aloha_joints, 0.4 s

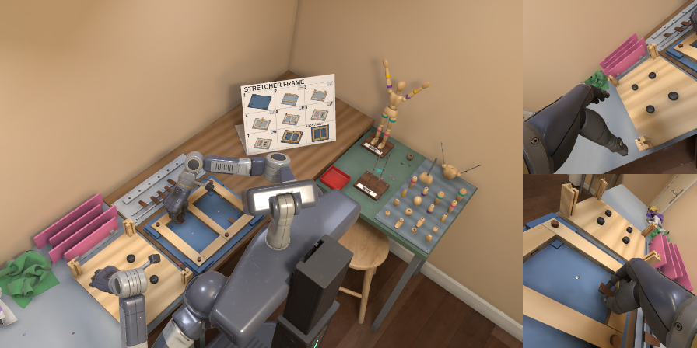R joints 33 71 -82 74 102 -73 -54, 498 -65 22, -8 0 -100, -1 100 0, 5, tips 15 32 124, 16 59 126, 6 45 63, -10 43 56, -22 42 51. L joints -99 -66 140 129 76 -112 27, 348 321 203, 0 0 -100, -100 0 0, 96, tips 15 12 123, 21 -106 124, 4 -106 125, -13 -107 122, -28 -104 102. Torso joints 500. Base. Camera -335 659 1571, 37 -54 -76, -76 -64 9
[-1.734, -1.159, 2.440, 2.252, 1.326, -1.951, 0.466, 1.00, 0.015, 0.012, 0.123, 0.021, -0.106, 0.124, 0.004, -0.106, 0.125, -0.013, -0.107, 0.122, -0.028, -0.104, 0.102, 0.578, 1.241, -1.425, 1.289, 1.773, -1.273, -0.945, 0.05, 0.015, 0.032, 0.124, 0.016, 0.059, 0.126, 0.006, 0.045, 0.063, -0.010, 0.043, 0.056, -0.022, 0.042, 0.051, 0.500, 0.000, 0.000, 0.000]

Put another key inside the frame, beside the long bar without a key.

[-1.735, -1.159, 2.438, 2.250, 1.324, -1.950, 0.466, 1.00, 0.015, 0.012, 0.123, 0.021, -0.106, 0.124, 0.004, -0.106, 0.125, -0.013, -0.107, 0.122, -0.028, -0.104, 0.102, 0.673, 1.202, -1.468, 1.477, 1.599, -1.116, -0.931, 0.00, 0.016, 0.040, 0.122, 0.017, 0.051, 0.123, 0.006, 0.045, 0.063, -0.010, 0.042, 0.057, -0.022, 0.041, 0.052, 0.500, 0.000, 0.000, 0.000]
